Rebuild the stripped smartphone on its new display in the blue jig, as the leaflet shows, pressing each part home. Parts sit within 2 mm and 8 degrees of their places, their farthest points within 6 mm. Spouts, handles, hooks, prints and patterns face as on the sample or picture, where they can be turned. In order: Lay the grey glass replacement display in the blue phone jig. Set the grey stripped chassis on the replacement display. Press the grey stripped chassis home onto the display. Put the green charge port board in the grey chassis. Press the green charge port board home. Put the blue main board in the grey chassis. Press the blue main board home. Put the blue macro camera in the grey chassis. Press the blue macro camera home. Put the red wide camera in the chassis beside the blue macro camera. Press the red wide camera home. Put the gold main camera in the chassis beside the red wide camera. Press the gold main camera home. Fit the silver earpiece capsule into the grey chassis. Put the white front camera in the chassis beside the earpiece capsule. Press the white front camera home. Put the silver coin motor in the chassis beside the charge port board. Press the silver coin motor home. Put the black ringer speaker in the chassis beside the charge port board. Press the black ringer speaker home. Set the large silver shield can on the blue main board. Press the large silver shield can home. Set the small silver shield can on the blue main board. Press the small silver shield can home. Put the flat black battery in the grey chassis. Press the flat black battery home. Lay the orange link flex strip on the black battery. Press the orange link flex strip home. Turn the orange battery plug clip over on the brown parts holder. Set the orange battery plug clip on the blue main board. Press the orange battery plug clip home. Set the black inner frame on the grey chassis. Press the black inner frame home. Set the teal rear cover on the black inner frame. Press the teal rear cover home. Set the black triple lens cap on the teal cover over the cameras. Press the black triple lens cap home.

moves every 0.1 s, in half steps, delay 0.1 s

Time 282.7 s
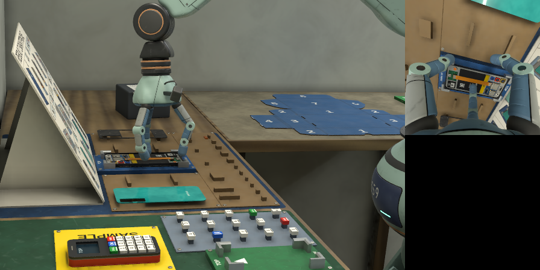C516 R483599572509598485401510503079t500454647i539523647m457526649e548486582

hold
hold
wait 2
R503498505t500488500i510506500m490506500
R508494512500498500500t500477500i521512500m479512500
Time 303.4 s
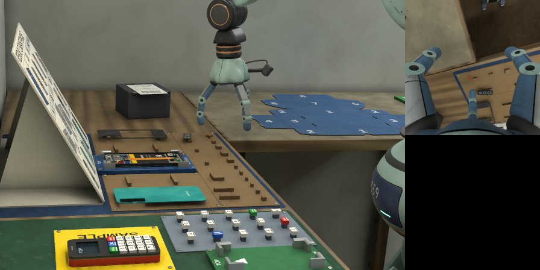C516 R524598642512599499442507419128t500429647i563536647m438536647e566472609

R507508500499508498500
R500506500
hold
hold
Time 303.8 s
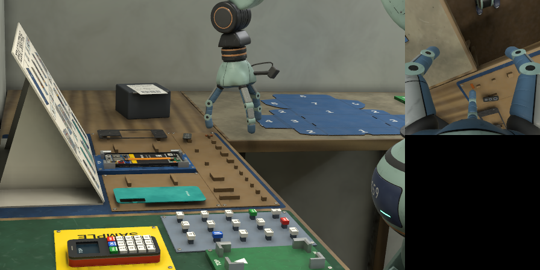C516 R528600641515599497434508425130t500427647i563536647m437537646e566473610

hold
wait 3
R501508502
R501516502
R500518500498498501500
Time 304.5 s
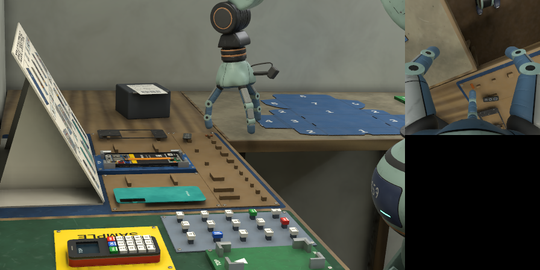C516 R528600642515599497435508425130t500427647i563536647m437537646e565473610

R500518500
R500512500500500500500
R500506500
R503504501
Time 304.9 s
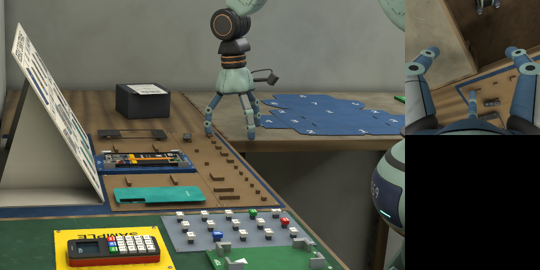C516 R528604642515599497435507424130t500427647i563536647m437537646e564475611

R504504502
R507504503m500499501
R511502502
R510502501
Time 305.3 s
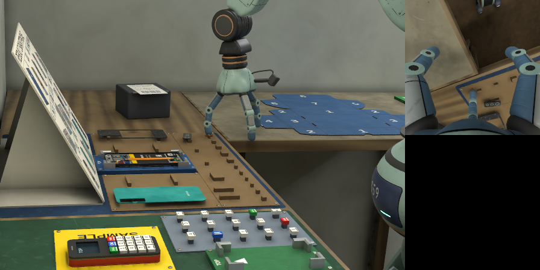C516 R528604642514599497435507424131t500427647i563536647m436538646e564475611

R507502500
Rm502498501
R503498501m503497501
R500492500m503497501
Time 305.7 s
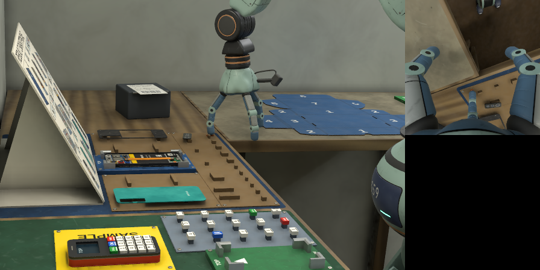C516 R530604642514599497435507424131t500427647i563536647m435537646e565474611

R500486500m502499501
Rm500501500
R500496500
hold
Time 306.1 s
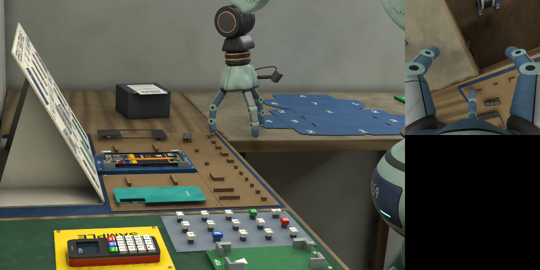C516 R530602642515599497435507424129t500427647i563536647m437536647e566473611

hold
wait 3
R500498500t500512500i490494500m509495500
R500494500
R496494500500496500500i490494500m509495500
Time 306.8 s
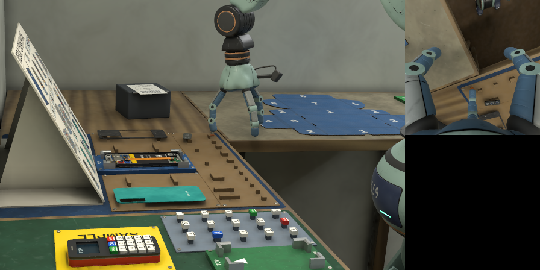C516 R530601642515599497435507424114t500436647i556532647m443533647e566473610

R491496501501492502500t500505500i490494500m509495500
R485500503500488504500t500504500i490494500m509495500
R481500503500482504500t500504500i490494500m509495500
R476500504502478506500t500506499i490494499m509495499
